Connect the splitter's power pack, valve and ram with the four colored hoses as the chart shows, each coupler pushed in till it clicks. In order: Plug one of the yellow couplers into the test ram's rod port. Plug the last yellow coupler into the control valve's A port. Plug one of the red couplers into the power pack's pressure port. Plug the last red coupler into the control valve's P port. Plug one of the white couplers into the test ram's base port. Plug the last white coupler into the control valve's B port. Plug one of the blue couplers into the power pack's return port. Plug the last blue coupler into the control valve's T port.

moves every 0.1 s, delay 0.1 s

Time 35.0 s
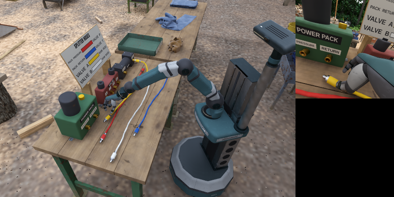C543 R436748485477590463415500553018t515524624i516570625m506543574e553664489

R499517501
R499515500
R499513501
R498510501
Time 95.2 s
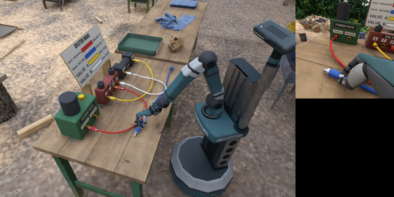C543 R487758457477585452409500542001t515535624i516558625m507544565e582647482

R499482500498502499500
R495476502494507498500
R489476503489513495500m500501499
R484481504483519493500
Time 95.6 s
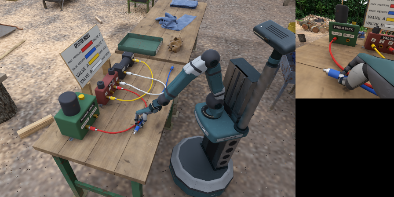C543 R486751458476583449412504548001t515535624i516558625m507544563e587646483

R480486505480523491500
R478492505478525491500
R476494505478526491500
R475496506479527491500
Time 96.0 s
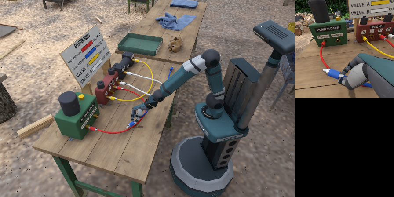C543 R479746458468571437430527566002t515535624i516558625m507545563e585646483

R475496506479527491500
R474497506480527491500
R472497505480528492500
R471498505480528492500
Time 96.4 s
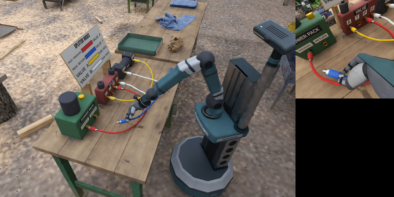C543 R468744460451557434464556574001t515535624i516558625m507545563e578649483

R471498505481529492500
R470498505482528492500
R469501505483528492500
R469506506487522494500
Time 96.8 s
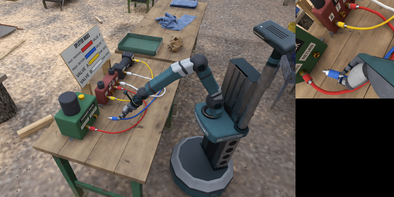C543 R455743462432547443500577563001t515535624i516558625m507545563e569653482

R470511507492516496500
R476512506496508498500
R484511505499503499500
R492506504
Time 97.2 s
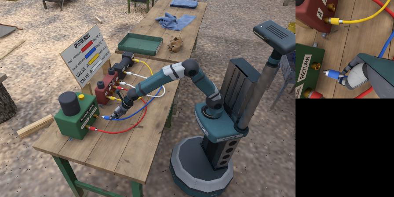C543 R443746465423545455520584550001t515535624i516558625m507545563e558660481

hold
hold
hold
R495500502499502499500
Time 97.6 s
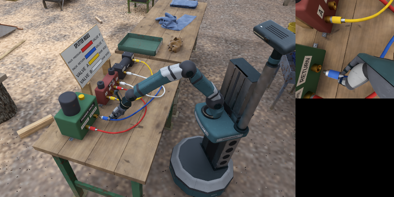C543 R441748466423545455520584550001t515535624i516558625m507545563e556662481

R489500503499503498500
R487501504499503498500
R487500504
R489499503500501499500
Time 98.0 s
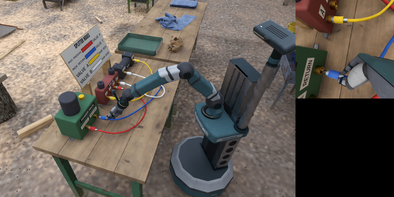C543 R436748467422546457524584548001t515535624i516558625m507545563e552665481

R490499503
R490499503
R488498503
R486498503
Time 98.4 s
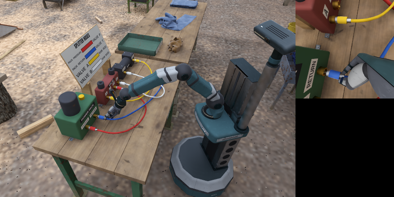C543 R433748468423548458525584549001t513536623i516559626m507545563e550668481

R486498502500500501500
R484497503
R483497503
R484497504500500502500
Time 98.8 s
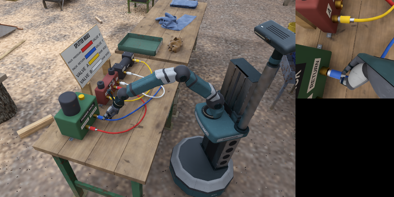C543 R430748468423548458526583549000t511538623i515560626m507545563e548670481

hold
hold
R492500501
R497500500500499502500
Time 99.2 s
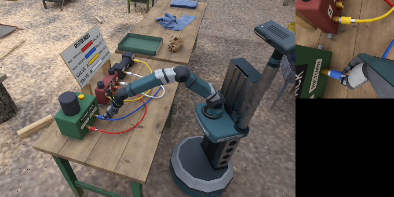C543 R430748468423549458526583549000t511538623i515560626m507545563e548670481

R501501499
R504501498
hold
R502500498500499501500
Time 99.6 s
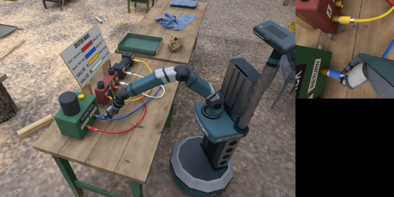C543 R431748468423548458525584549000t513537623i516560626m507545563e549669481

R502500498
hold
R502500498t505528487
Rt504519492i504476489m500500502
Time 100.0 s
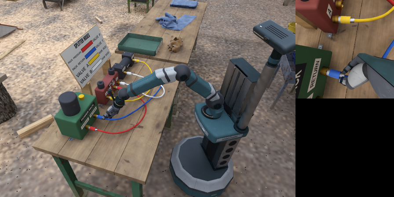C543 R431748468423547457524584549000t514537623i516560626m507545563e549668481

R501500498t502501499i500494497m500499504
R501500499t501489501i499508499m499499509
R502499500t502487501i500511500m499499506
R506494504t501487501i500511500
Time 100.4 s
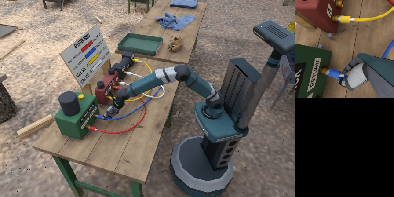C543 R431748468423547457524584549006t515532624i515562625m506544569e549669481

R511489509501500500500t500494500i500506500m500500502
R515484514502498500500t500499500i500501500m500500502
R518480519505494501500m500500502
R523476528511486502500m500500502
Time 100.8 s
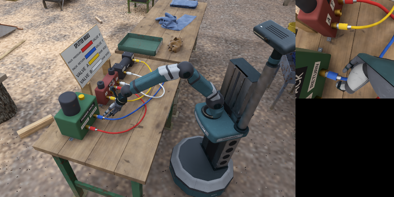C543 R436743472424548457523583552018t515524624i516571625m506544572e553664483

R530473537516478503500m500500502
R537478546519476503500m500500502
R542486550520477502500
R544493552519480501500
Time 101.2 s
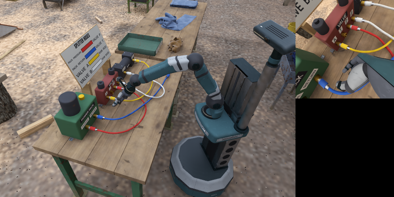C543 R450734487436556448501569572018t515524624i516570625m506543574e566655488

R544496554519482501500
R545498554519483500500
R545499554519484499500
R545499553519485497500
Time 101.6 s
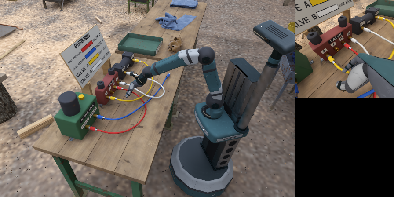C543 R471733511450571451477544587018t515524624i516570625m506543574e585646493

R545499554519486496500
R544499554519486496500
R545499554519487495500
R545498554519487494500
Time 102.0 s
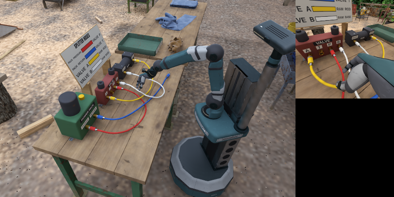C543 R488733530461584461463525590018t515524624i516570625m506543574e593644494

R545498554519487492500
R545499554519487491500
R546500554519488490500
R546500554519488489500
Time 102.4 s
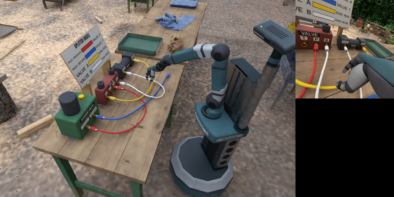C543 R509733554479596482447504585018t515524624i516570625m506543574e602643494

R546501553518488488500
R545505553519486486500
R544512552520484484500
R541521547520481482500
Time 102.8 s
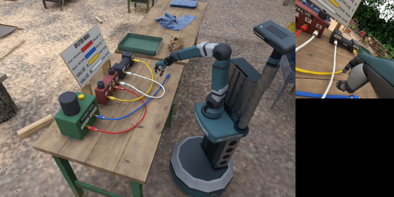C543 R528735575499600506431494572018t515524624i516570625m506543574e603643496

R536528541519480481500
R528528532516482484500
R520524522512486487500
R512516513508491492500
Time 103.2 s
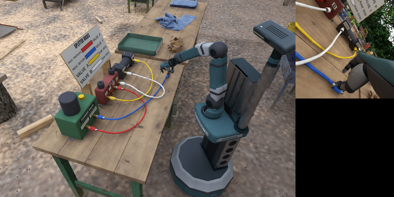C543 R540746589516594530414498551018t515524624i516570625m506543574e599644503

R507509507505495496500
R503504503502498498500
hold
hold
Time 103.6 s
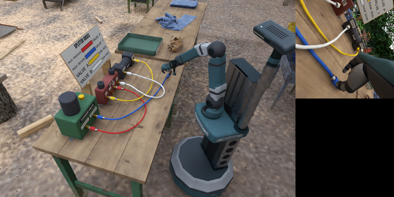C543 R542748591518592535412500547018t515524624i516570625m506543574e599645504

hold
R500506500t500504500i500495500
R500513500
R500518500t500504500
R500517500t500504500i500495500
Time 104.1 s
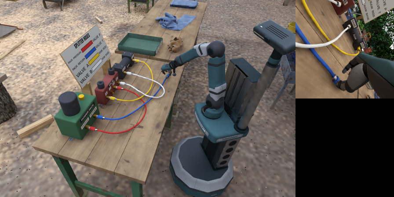C543 R542751591519592535412500547014t516527624i516567625m506543574e598645506

R500516500i500495500
R500513500t500503500i500495500
R500508500t499503500i500495500
Rt499504500i500495500
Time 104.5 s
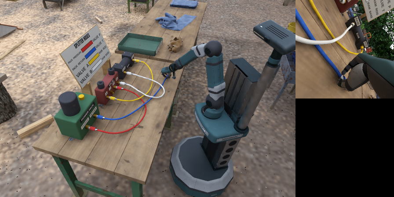C543 R542757591519592535412500547007t516530624i516562626m506543574e595647510

Ri500495500
Rt501504499i501494498
Rt502516494i503483493m500500498
Rt503527489i505473487m500500497
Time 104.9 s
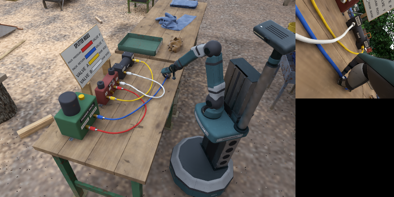C543 R542758591519592535412500547004t515532625i516559626m506543574e595647510

Rt504531486i506471485
Ri506471484m500500497
Rm500500497
Rt503530487i506470485m500500497
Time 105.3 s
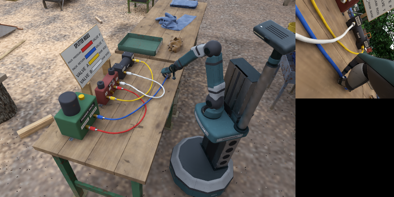C543 R542758591519592535412500547002t516534624i516557625m506544571e595647510

Rm500500497
hold
Rt503531486i506469484m500500497
hold
R501499500
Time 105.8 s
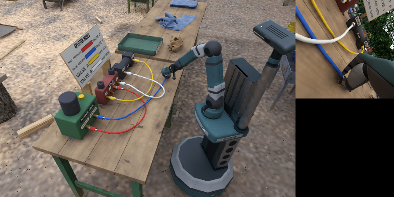C543 R542758591519592535412500547002t515534624i516557625m506544566e595647510

R505492498499500499500m500500497
R510486494497501497500
R519485483492501494500
R527489471488500491500
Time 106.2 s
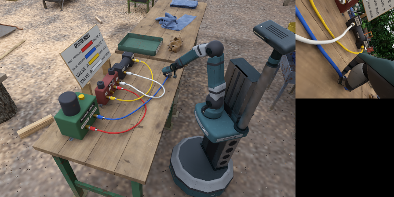C543 R546754588523593530412506548002t515534624i516557625m506544564e598645505

R533493461484500488500
R535496454482499486500
R531496449482495486500
R523494445484490486500
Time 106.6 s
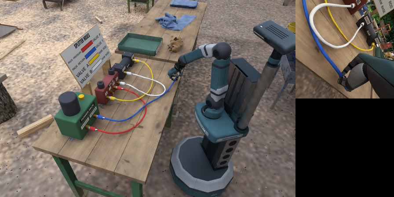C543 R558752572536592512414528543002t515534624i516557625m506544563e604643497

R506489442489482488500
R490484442494473491500
R475481445499467495500
R464479449502465498500
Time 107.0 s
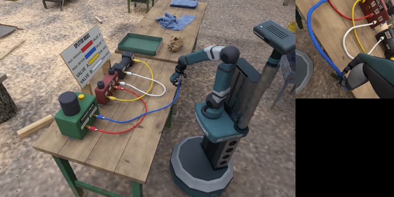C543 R560746549546588514411545512002t515534624i516557625m506544563e611642486

R458479453504464500500
R455479454505463501500
R452480456506464502500
R449482458506465502500
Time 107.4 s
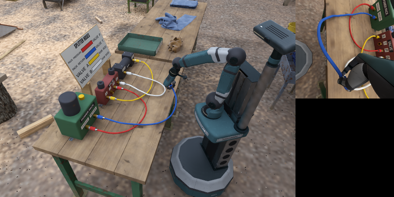C543 R543738532532586541416546470002t515534624i516557625m506544563e618643482

R445486463506466501500
R442490469506468501500
R438494476506471501500
R437497483506474500500
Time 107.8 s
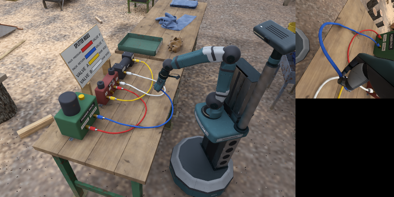C543 R517732520505581558440549437002t515534624i516557625m506544563e608642488

R436501489506476500500
R436504493506478500500
R436507497506480500500
R436510500505482499500
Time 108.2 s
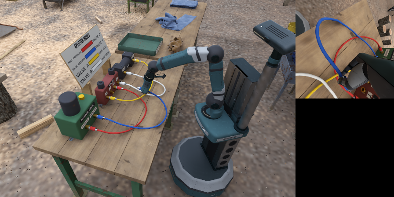C543 R491733518487576564462556426002t515534624i516557625m506544563e587646492

R439517505505485500500
R443524509504488500500
R452527511503492501500
R461526510502496501500
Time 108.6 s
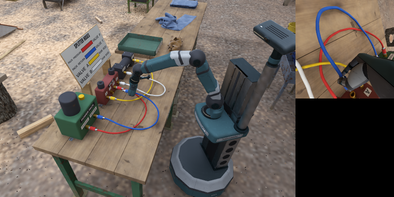C543 R470740521478573565475560424002t515534624i516557625m506544563e570653494

R473520508501498501500
R482514505
R491507502
hold
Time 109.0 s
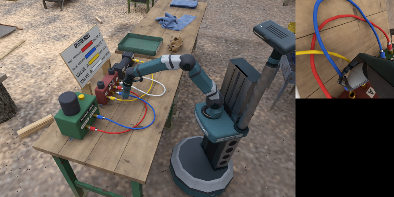C543 R459747524477572565477561424002t515534624i516557625m506544563e557662497

R499500500
hold
R499501500
R495500501499502500500
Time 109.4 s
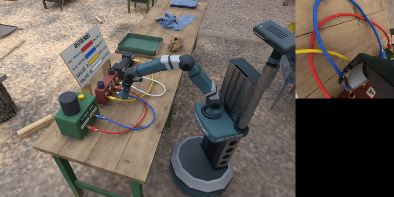C543 R459747524476572565477561424002t515534624i516557625m506544563e557662497

R489500501499504500500
R486500502499503500500
R487500503499502500500
R489500504
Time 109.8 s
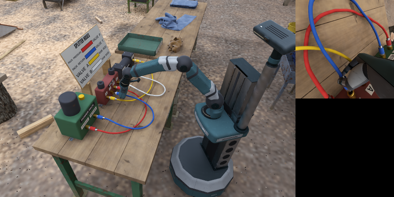C543 R454748525479573565474560424002t515534624i516557625m506544563e553665498

R490500504
R490499503500500500500
R489498503
R488499504
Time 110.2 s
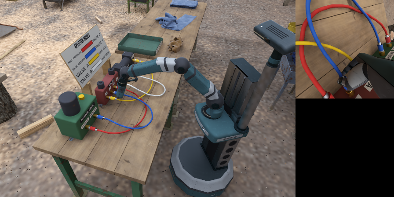C543 R451747526480574565474559424002t516534624i517557625m506544563e550668498

R488497504
R486498505
R486499505
R487498505
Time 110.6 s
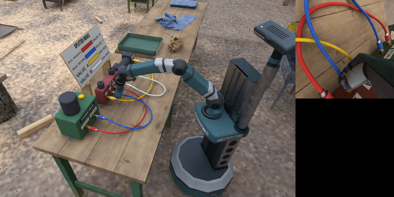C543 R449747526481574565474560424002t519534624i517557625m506544563e547672499

hold
hold
hold
R493499503
R498500501
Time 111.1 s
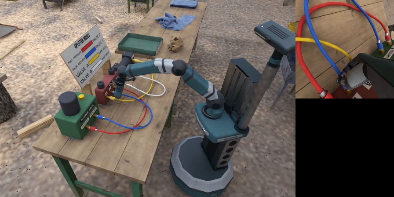C543 R449747526481574565474560424002t520534624i518557625m506544563e547672499

R501500500501499502500
R504501499
R503500498
R502500499
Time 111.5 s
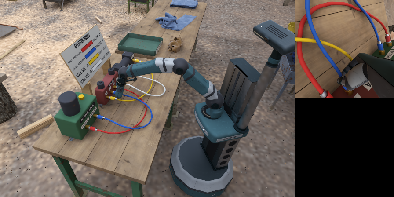C543 R450748526479573565474560424002t517534624i516557625m506544563e549669499

hold
R501500498
Rt502531486m500501500
R501500499t501520492i504481491m500500502
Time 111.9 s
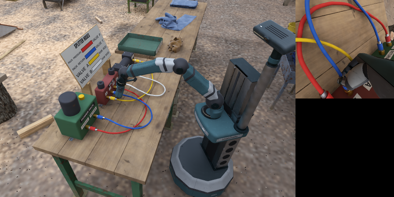C543 R450748526479573565474560424002t517534624i516557625m506544563e549669498

Rt499498499i500504499m500500504
R501500499t498483501i498520500m500499509
R501499498t498480500i491525500m500500509
R502494496t498481501i495521500
